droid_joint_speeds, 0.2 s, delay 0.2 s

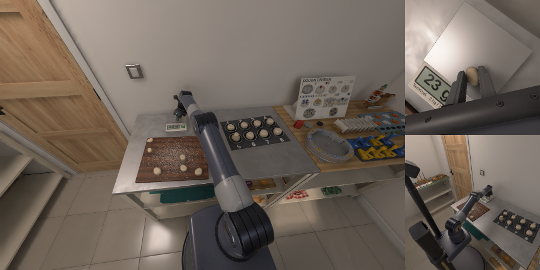R joints -10 81 15 15 66 -44, 796 179 48, 26 29 -92, 75 -66 0, 22. Torso joints 543. Base. Head -10 48. Camera 20 140 706, 66 -12 -75, -18 -98 0

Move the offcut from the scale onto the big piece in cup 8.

[0.11, -0.39, 0.39, 0.02, 0.02, -0.09, 0.81, -0.001, 0.000, 0.000, 0.00, 0.00, 0.00]
